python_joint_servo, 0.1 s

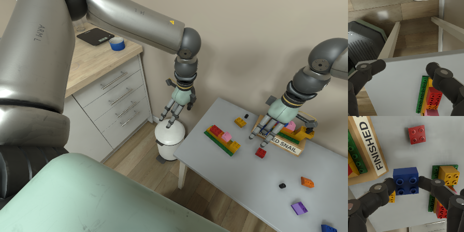R joints 108 27 -115 91 -74 18 -7, 567 -168 128, -4 1 -100, -93 36 4, 24, tips 0 -21 144, 23 83 143, 0 21 146, -23 82 144. L joints 116 30 -125 108 -63 15 -40, 512 168 117, 0 -1 -100, 91 -41 0, 53, tips 0 36 145, 23 -102 129, 0 -34 146, -23 -103 129. Torso joints 686. Base. Camera 123 31 625, 55 26 -80, 42 -91 0
right.servo_j([1.888, 0.479, -2.013, 1.581, -1.285, 0.308, -0.126])
right.gripper.move(0.024)
right.move_thumb(0.000, -0.021, 0.144)
right.move_index(0.023, 0.083, 0.143)
right.move_middle(0.000, 0.021, 0.146)
right.move_ring(-0.023, 0.082, 0.144)
left.servo_j([2.025, 0.528, -2.184, 1.883, -1.095, 0.259, -0.700])
left.gripper.move(0.053)
left.move_thumb(0.000, 0.036, 0.145)
left.move_index(0.023, -0.102, 0.129)
left.move_middle(0.000, -0.034, 0.146)
left.move_ring(-0.023, -0.103, 0.129)
torso.move(0.686)
base.move(0.000, 0.000, 0.000)

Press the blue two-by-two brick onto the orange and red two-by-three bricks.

right.servo_j([1.892, 0.363, -2.029, 1.608, -1.217, 0.327, 0.045])
right.gripper.move(0.009)
right.move_thumb(0.000, 0.009, 0.129)
right.move_index(0.023, 0.082, 0.143)
right.move_middle(0.000, -0.025, 0.117)
right.move_ring(-0.023, 0.080, 0.144)
left.servo_j([2.026, 0.529, -2.184, 1.884, -1.095, 0.259, -0.700])
left.gripper.move(0.054)
left.move_thumb(0.000, 0.037, 0.145)
left.move_index(0.023, -0.102, 0.130)
left.move_middle(0.000, -0.035, 0.146)
